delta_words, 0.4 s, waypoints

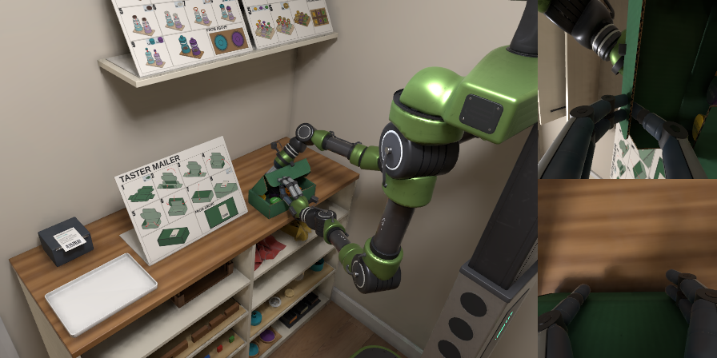R 85 921 1381, -24 92 31, 72 -5 69, 103, tips 0 -60 145, 12 60 147, -12 60 147. L 104 852 1244, -56 -45 70, -29 89 35, 0, tips 0 8 145, 12 -6 146, -12 -6 146. Base. Camera 1845, 4 56 83, 100 -6 0

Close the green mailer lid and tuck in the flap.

R right 1 up 1 near 1 tipaway 1 tipleft 1 open 2t500498500i500500500m500500500 L left 4 down 4 away 3 tipnear 6 ccw 1 tipright 5t500502500i500498500m500499501 B500500500
